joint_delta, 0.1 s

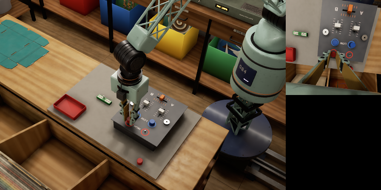R joints -4 45 91 0 43 -21, 876 62 112, 0 0 -100, -43 90 0, 23. Torso joints 165. Base. Camera 1253 761 1154, -35 -56 -75, -87 49 4

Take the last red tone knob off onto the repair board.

R502514442500544498477 B500500500
